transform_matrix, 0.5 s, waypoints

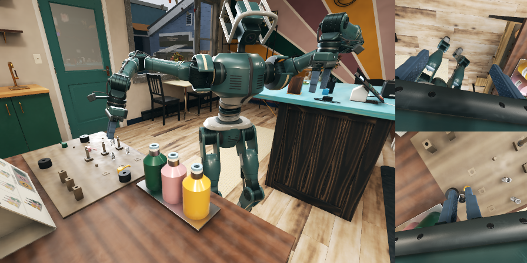R 220 -631 998, 9 -29 -95, -95 -30 0, 16. L 401 142 1194, 0 0 -100, 47 -88 0, 110. Base. Camera 984 -482 1307, -89 25 -38, 26 97 2
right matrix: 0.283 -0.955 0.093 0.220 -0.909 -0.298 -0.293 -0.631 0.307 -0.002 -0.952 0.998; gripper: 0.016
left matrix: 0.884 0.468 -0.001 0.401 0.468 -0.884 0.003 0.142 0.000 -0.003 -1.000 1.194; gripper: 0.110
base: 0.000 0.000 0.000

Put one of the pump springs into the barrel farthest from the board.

right matrix: 0.619 -0.761 0.196 0.341 -0.729 -0.649 -0.219 -0.494 0.294 -0.008 -0.956 1.064; gripper: 0.000
left matrix: 0.884 0.468 -0.001 0.401 0.468 -0.884 0.002 0.142 0.000 -0.003 -1.000 1.194
